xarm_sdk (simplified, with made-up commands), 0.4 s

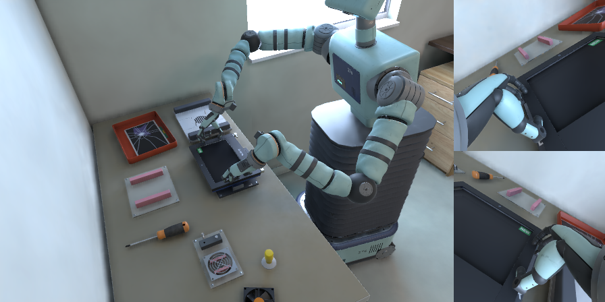R 642 -55 36, -6 34 -94, 99 16 0, 33, tips 13 8 92, 13 70 92, 5 36 62. L 601 184 39, 5 -34 -94, -99 -16 1, 33, tips 13 -8 92, 13 -71 92, 5 -37 62. Base. Camera 747 937 797, -12 -76 -64, -97 23 -8
right.set_servo_cartesian([641.7, -54.9, 35.8, -180.0, -20.3, 99.4])
right.set_gripper_position(348)
right.move_thumb(13.2, 7.8, 91.7)
right.move_index(12.5, 70.4, 92.0)
right.move_middle(5.0, 36.5, 62.0)
left.set_servo_cartesian([601.1, 183.7, 39.5, 179.6, -20.0, -80.7])
left.set_gripper_position(347)
left.move_thumb(12.9, -8.2, 92.2)
left.move_index(13.2, -70.7, 92.3)
left.move_middle(5.4, -36.7, 62.2)
base.move(0.0, 0.0, 0.0)

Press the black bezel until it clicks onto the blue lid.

right.set_servo_cartesian([641.3, -55.4, 28.3, -180.2, -20.3, 99.3])
right.set_gripper_position(349)
right.move_thumb(12.9, 7.9, 92.1)
right.move_index(12.3, 70.7, 92.1)
right.move_middle(5.0, 36.6, 61.5)
left.set_servo_cartesian([605.0, 181.1, 28.5, 179.8, -20.1, -80.7])
left.set_gripper_position(349)
left.move_thumb(12.8, -8.2, 92.2)
left.move_index(13.3, -70.2, 92.4)
left.move_middle(4.7, -36.7, 61.9)
base.move(-0.1, 0.0, 0.0)
